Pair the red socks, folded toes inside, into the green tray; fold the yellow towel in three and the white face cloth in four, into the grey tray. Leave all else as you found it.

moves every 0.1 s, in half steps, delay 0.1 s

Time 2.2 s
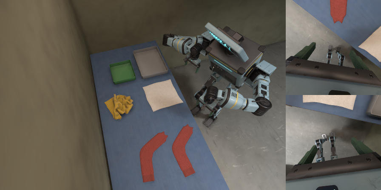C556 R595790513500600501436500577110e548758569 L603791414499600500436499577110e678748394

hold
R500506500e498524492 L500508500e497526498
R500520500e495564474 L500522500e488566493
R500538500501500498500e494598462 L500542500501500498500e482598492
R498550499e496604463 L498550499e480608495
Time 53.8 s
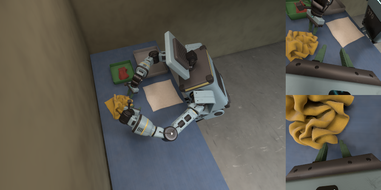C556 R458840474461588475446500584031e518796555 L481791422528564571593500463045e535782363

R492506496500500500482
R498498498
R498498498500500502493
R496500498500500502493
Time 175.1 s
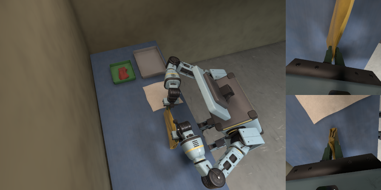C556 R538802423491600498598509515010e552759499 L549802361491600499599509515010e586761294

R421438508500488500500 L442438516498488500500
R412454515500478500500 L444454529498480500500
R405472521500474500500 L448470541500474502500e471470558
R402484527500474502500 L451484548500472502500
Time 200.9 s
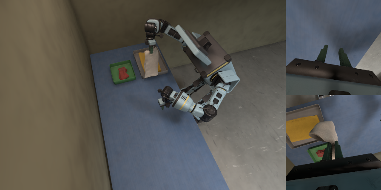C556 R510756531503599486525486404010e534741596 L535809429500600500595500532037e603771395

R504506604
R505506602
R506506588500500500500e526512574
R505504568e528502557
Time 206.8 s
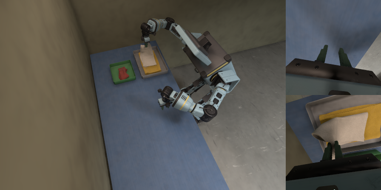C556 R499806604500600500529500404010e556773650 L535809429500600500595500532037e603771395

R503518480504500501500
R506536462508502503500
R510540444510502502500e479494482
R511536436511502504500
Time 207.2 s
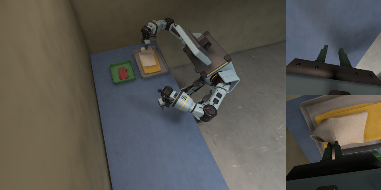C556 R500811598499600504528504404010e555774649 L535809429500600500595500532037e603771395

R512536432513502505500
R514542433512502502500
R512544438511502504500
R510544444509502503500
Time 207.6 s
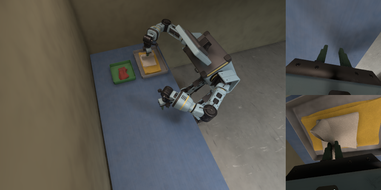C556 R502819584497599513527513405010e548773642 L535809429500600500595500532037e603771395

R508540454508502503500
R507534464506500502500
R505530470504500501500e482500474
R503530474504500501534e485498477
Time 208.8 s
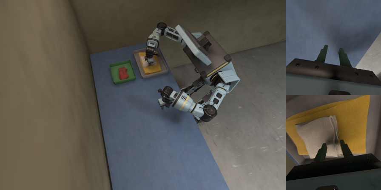C556 R506829567494598520526521406044e536773628 L535809429500600500595500532037e603771395

R505460487
R504442495
R508428512492500497500
R516422527483500494500
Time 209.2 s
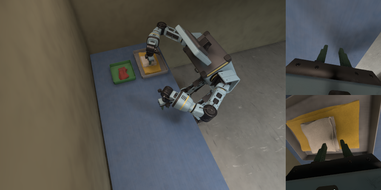C556 R507817566495598518526519405044e537769628 L535809429500600500595500532037e603771395

R519418535479500494500
R519420535479500494500e538484546
R517432530483500494500e532486535
R513446522487500495500e523488524
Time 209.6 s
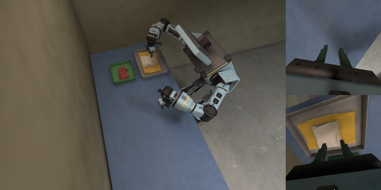C556 R511801573499600503526503403044e545766637 L535809429500600500595500532037e603771395

R507470511e511494510
hold
hold
R500500500
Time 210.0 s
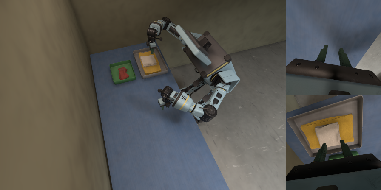C556 R512797574500600500526500403044e546765639 L535809429500600500595500532037e603771395

hold
hold
hold
hold
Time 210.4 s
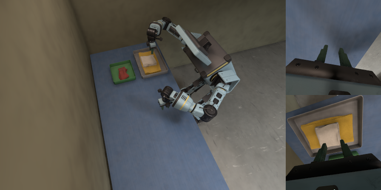C556 R512797574500600500526500403044e546765639 L535809429500600500595500532037e603771395

hold
hold
hold
hold
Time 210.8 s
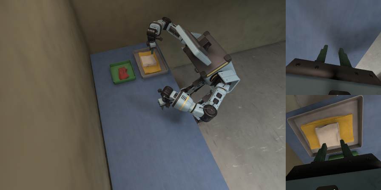C556 R512797574500600500526500403044e546765639 L535809429500600500595500532037e603771395

done
